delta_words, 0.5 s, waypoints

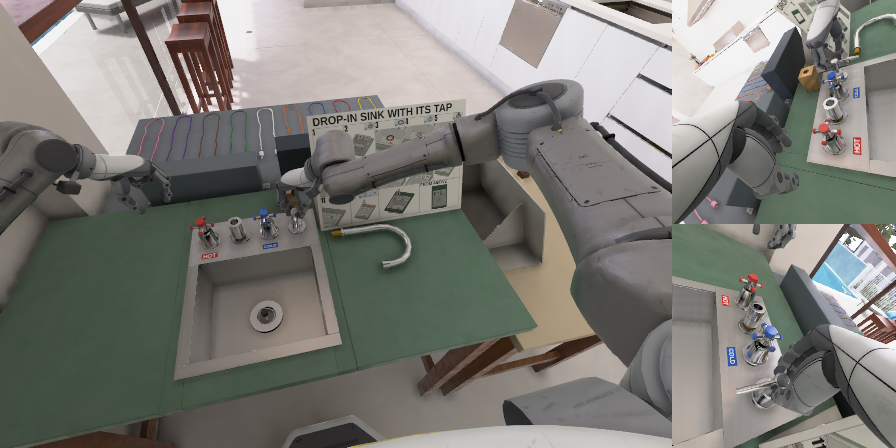R -105 576 522, -1 100 -6, -88 2 48, 15, tips 16 35 134, 26 67 135, 7 66 134, -11 47 60. L -424 494 477, 0 100 0, -63 0 -78, 38, tips 14 -23 134, 25 -78 136, 7 -78 135, -11 -43 71. Base. Head -12 50. Camera 1496, 0 77 64, 100 0 0

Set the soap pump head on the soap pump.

R down 10 close 14t502529489i497484494m499487494r500500500 L right 0t500500500i500500500m500501500r500500499 B500500500 E499499
